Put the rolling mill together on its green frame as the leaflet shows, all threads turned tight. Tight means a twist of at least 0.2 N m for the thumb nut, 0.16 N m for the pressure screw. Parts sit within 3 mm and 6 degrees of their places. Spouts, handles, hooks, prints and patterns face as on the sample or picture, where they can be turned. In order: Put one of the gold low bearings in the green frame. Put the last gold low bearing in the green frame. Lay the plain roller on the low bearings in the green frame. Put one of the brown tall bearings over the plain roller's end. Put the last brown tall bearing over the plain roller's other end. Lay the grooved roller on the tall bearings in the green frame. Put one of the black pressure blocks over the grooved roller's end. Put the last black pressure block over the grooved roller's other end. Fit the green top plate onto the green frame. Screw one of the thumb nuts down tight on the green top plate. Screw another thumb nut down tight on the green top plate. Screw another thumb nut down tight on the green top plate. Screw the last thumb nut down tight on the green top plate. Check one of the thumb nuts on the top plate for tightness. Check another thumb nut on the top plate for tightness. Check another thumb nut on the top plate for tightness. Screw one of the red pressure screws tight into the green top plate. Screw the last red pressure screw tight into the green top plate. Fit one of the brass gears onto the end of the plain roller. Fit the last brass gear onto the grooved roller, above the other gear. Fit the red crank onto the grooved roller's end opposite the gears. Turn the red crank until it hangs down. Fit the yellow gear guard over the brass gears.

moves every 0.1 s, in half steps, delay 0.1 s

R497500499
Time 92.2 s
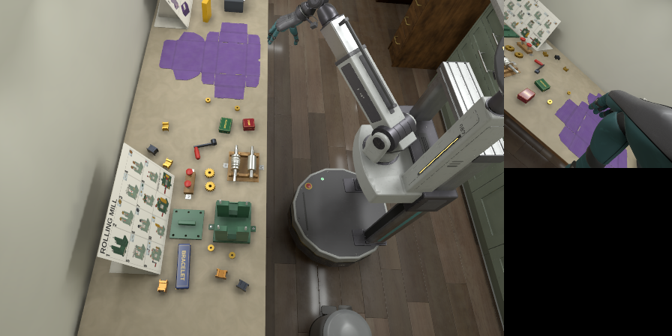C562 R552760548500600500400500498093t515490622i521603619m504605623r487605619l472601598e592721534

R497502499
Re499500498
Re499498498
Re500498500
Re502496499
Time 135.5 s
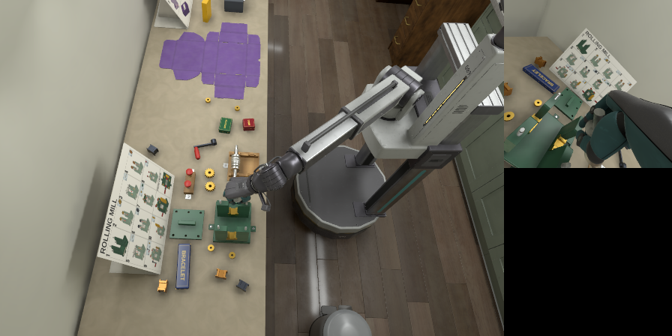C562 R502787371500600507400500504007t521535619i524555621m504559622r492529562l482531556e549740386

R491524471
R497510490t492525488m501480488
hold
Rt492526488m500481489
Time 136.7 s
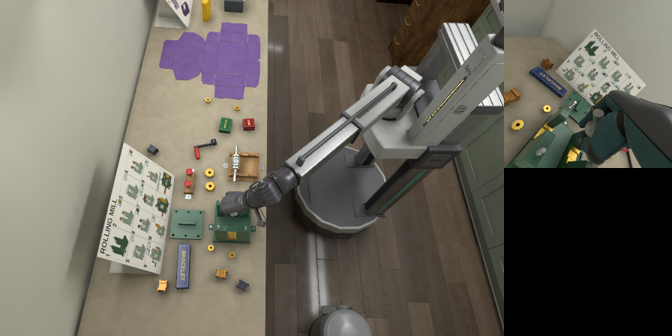C562 R499793363500600508400500504007t518533619i524554621m508557622r492529563l482531556e546745379

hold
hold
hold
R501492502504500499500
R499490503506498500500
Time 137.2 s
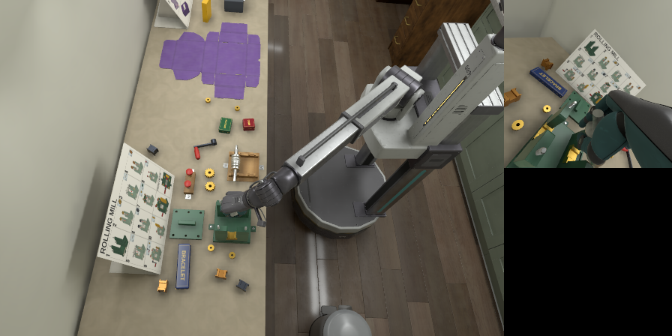C562 R499793363500600508400500504008t517533620i525555621m507556621r492529563l482531556e546745379

R499488503509498501500
R499486504513498500500
R500484506516498499500
R499482511519498500500
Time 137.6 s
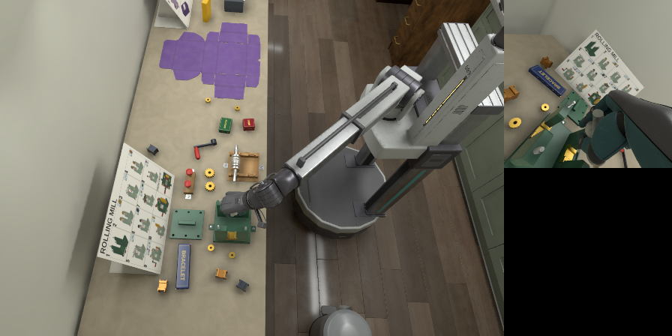C562 R499792363500599513400499503008t517533620i525555621m507556621r492529563l482531556e546744377

R501478515523498501500
R502478520525498500500
R504478530525498500500
R504480539523498501500
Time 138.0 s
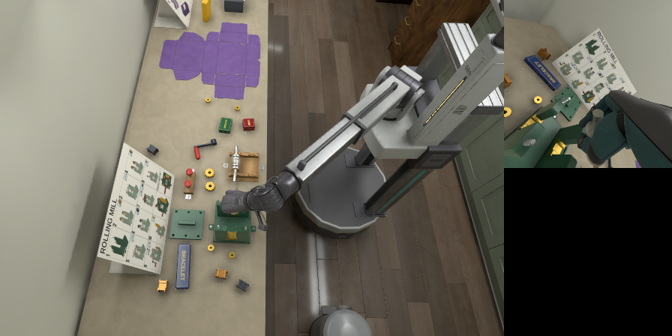C562 R500789367499596528400499501008t517533620i525555621m507556621r492529563l482531556e546742373

R507484548521498499500
R510492556519498500500
R510498564517498501500
R514504569515498499500t492527487
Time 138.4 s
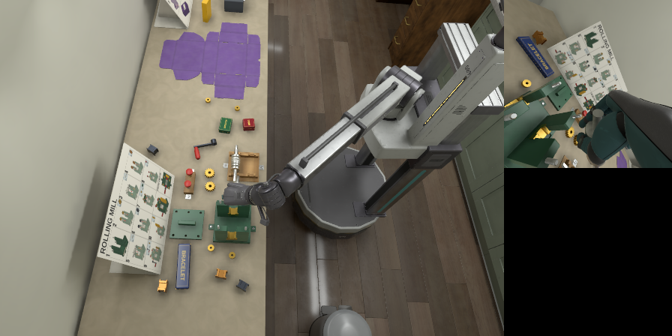C562 R501786377499591542400499500008t517533620i525555621m507557621r492529563l482531556e548742376

R516512575510500499500
R519520576508500499500
R521526575508498499500
R522530573510498499500
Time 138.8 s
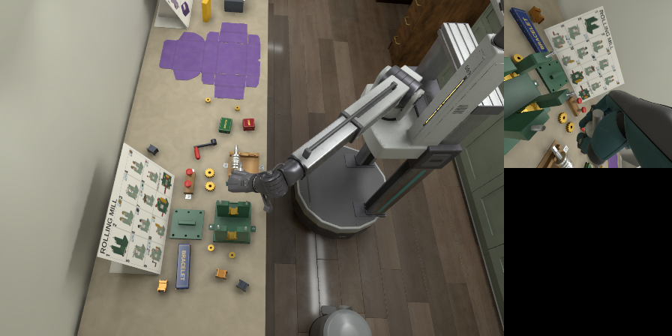C562 R505790392498587548400499499008t517533620i525555621m507556621r492529563l482531556e553747388

R523534570510500499500
R524538568508500499500
R522542568508500499500
R522544567508500499500
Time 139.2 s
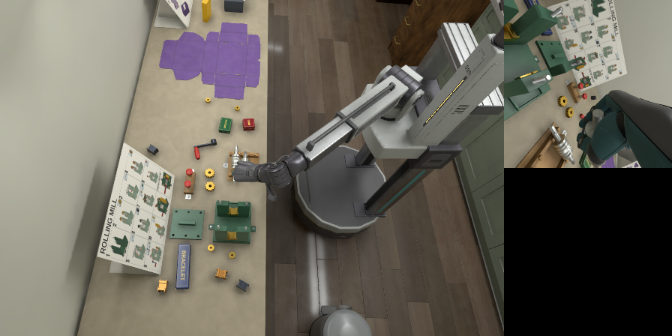C562 R510798407498585553400499498008t517533620i525555621m507557621r492529563l482531556e558755400

R523548562508500499500
R521548558508500499500
R519552553508500499500
R518554547508500499500
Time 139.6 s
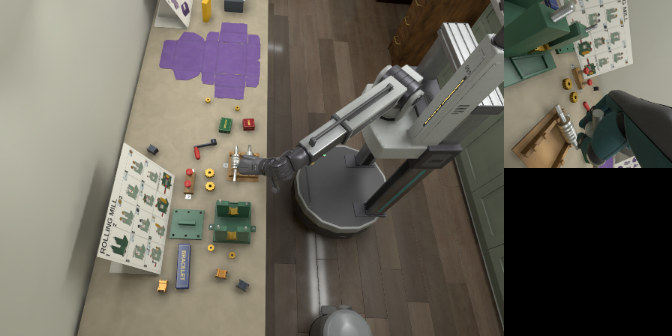C562 R515809421498582558400499497008t517533620i525555621m507556621r492529563l482531556e564765411

R515550539508498499500
R511542532506498500500
R508536525504500501500
R506530517504500501500
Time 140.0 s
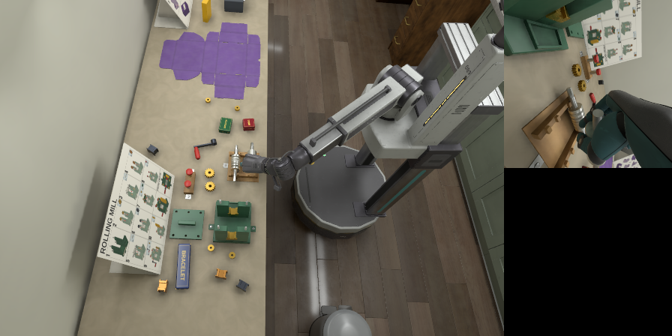C562 R518821429497579562400499496008t517533620i525555621m507556621r492529563l482531556e568776417

R503522510
R502514506
R501504502502500499500
hold
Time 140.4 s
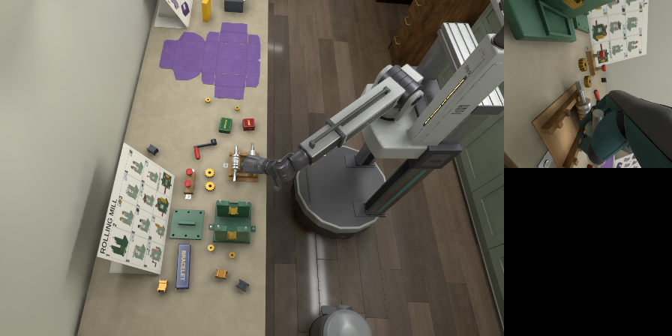C562 R519827432497578563400499496008t517533620i525555621m507556621r492529563l482531556e569781419

hold
hold
hold
R499502503
R500510500
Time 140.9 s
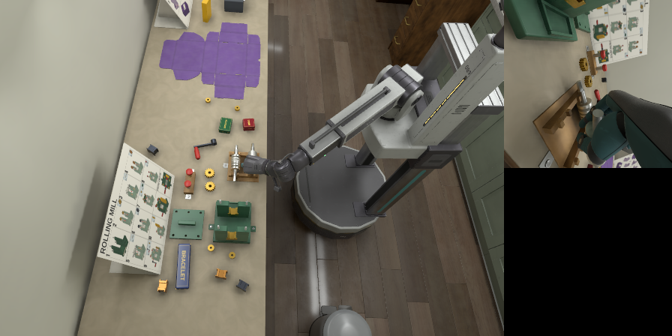C562 R519827432497577563400499496008t517533620i525555621m507556621r492529563l482531556e569781419

R499518498
R499524498
R500524500
R500518500
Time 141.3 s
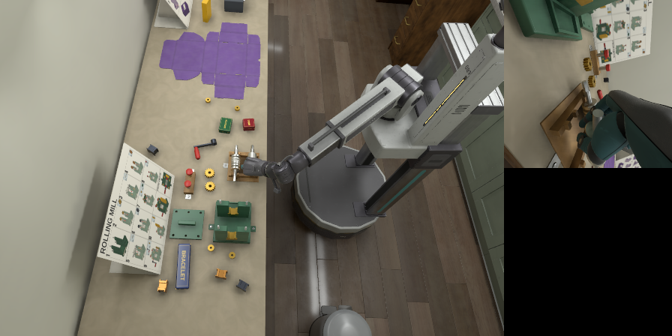C562 R519831432497577563400499496008t517533620i525555621m507556621r492529563l482531556e569785418

R500510500500502500500
R499508503t497520492i497492497m498489494
R501504502t497507498i499497499m499496498
Rt500499500i501500500m501500500l500500501
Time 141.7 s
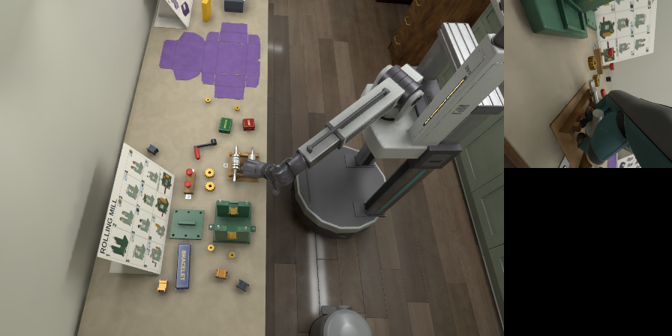C562 R519835432497578563400498497008t518533620i524555621m507557622r492529563l482531556e568788418

Ri501501500m501501500l500500501
Rt499500499l501500500
Rt499500499i499500500m499501499l500500499
Rt498498500i499502501m499502499r500501500l500500501
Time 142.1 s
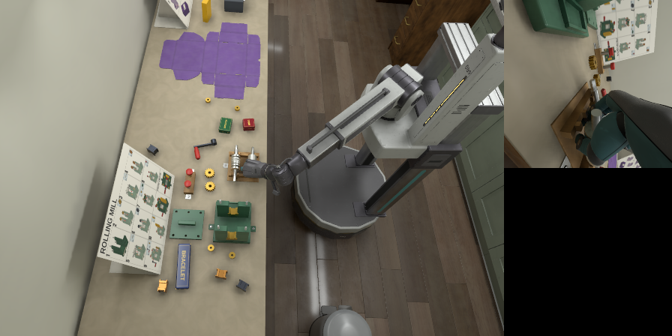C562 R519835432497577563400499497014t519530620i525557622m508560623r492528563l482531556e568789418

Rt497494500i500507501m499508499r499501504l500499504
Rt496490501i499514501m499513500r499501506l501499507
Rt496487501i498518501m499516500r499501511l501500508
Rt496486500i497520499m499512501r500501508l500501508
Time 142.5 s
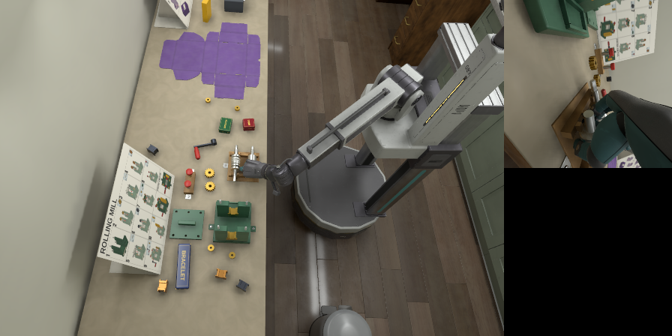C562 R519835431497577563400499497033t517520621i525567623m507568622r492529567l482530559e568789418

Rt498487500i499513499m500508501r500502507
Rt500497500i500503499r500501503l500501504
Rt501504500i501497500m500501500r500501502l500501504
Rt501506500m500501500r500500501l500501503
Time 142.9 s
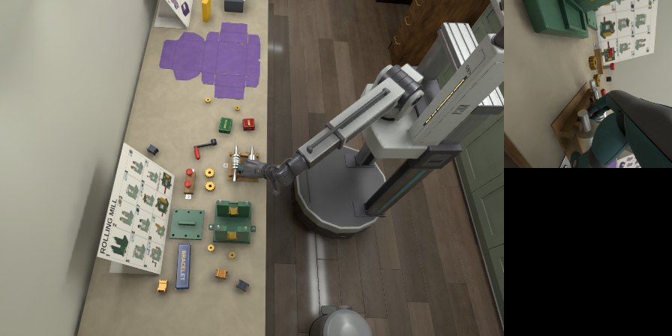C562 R519835432497577563400499497061t514506622i523584623m506580623r492531576l482531567e568788418

Rt501504500
Rt500503500
Rt500502500m500502500
hold
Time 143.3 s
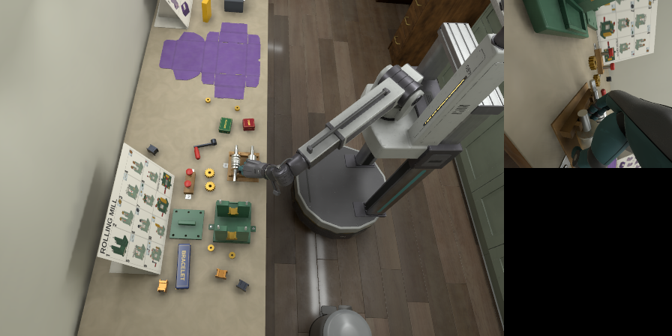C562 R519835432497577563400499497053t515513622i524581623m506580623r492531578l482532570e568788418

R501500502
R503500501
R504500501
R505500503m500499500
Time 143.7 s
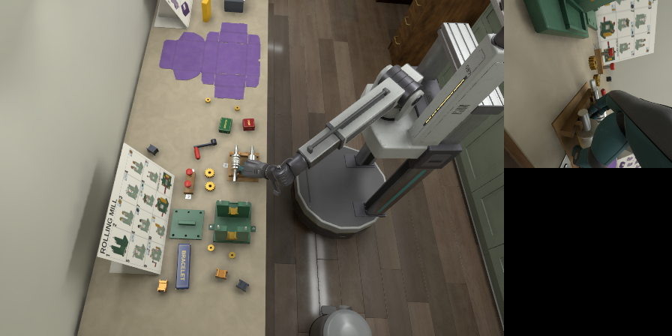C562 R520835431497577563400499497052t515514622i524581623m506582623r492531578l482532570e569788418

hold
R501500502
hold
R500498500
hold
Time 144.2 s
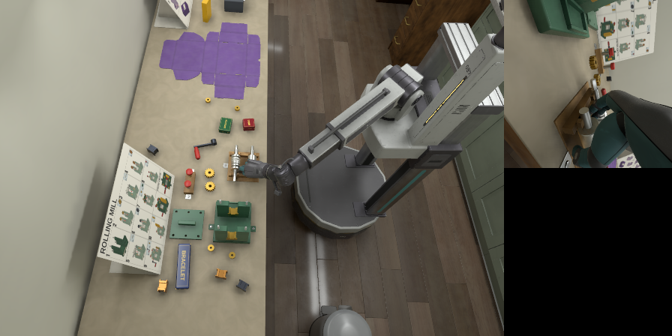C562 R521835431497577563400499497052t515514622i524581623m506581623r492531578l482532570e570788418

R499498503
hold
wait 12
R498502501
hold
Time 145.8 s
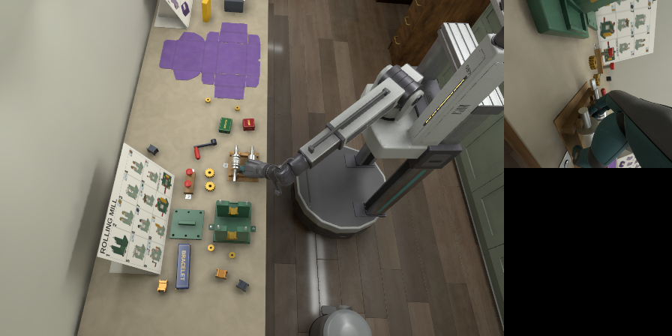C562 R521834431497577563400499497052t515514622i524581623m506581623r492531578l482532570e570788418

hold
hold
R497500503494500500500
R497498505487500500500
R496496508479502499500
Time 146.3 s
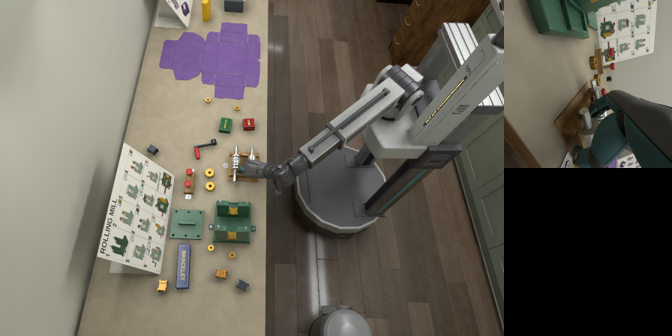C562 R521835431497578562400499497052t515514622i524581623m506581623r492531578l482532570e570788418

R497496509472502499500
R497496509468502500500
R497496511468502500500
R497496511468504498500
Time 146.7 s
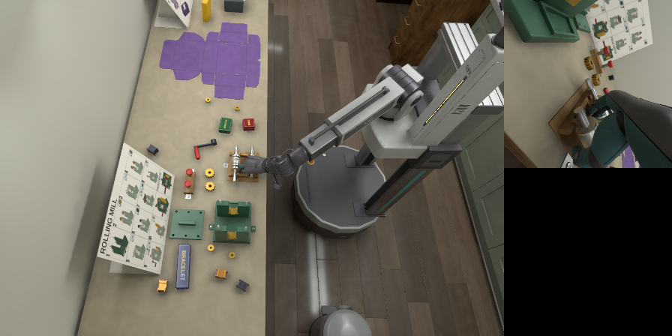C562 R520835432498588547400499499052t515514622i524581623m506581623r492531578l482532570e570784426

R497498511466504499500
R497498511466502499500
R497498511468502500500
R497498511468502500500
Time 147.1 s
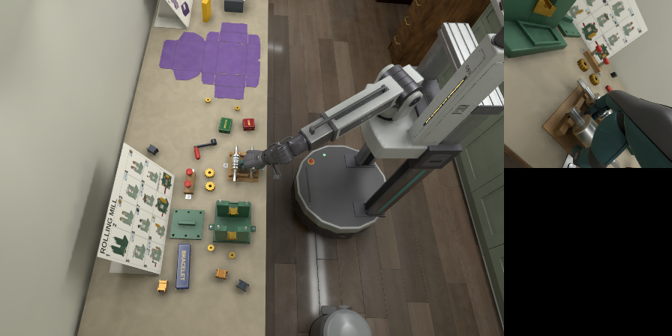C562 R520834433500597524400499501052t515514622i524581623m506581623r492531578l482532570e570781436

R497498509470502499500t500501500m500498500
R497498509475502500500t500503500
R496500508483502499500t501514498i500494500m500493499r500499497l501500499
R497500505491502499500t500501500i500498500m500499500r499500500l500501501
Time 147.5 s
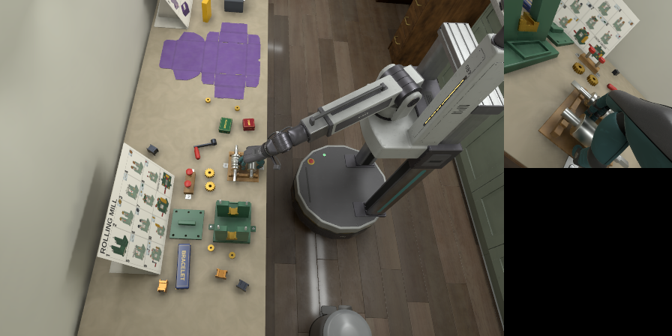C562 R520834434500600504400500503050t515515622i524581623m506580623r492531578l482532570e570780446

R499500503t500506499i500497500m500496499r500500499l501500500
Rt500497501i500501500m500503501r500500501l500501501
Rt500496501i500498500m500499501
Ri500495500m500496501
Ri500494500
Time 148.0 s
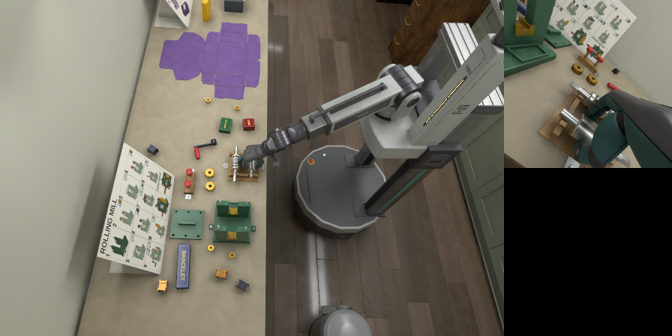C562 R520834435500600500400500503045t515517622i524578623m506577623r491531578l482532570e570780447

Ri500493500m500494500
Ri500493500m500494500
Ri500493500m500494500
Ri500496500m500494500
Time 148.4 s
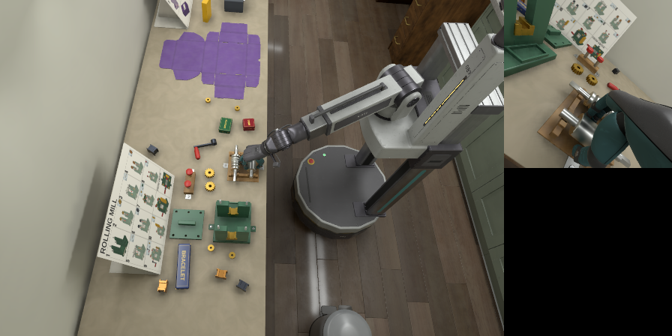C562 R520834435500600500400500503040t515515622i524569623m506570623r491531578l482533570e570780447

Rt500506499i500495499m500497499
Rt501518496i499490497m500492496r500500497l501499498
Rt503531490i498484495m499486493r500499496l501499496
Rt504539484i497478493m499480490r500499496l502499496
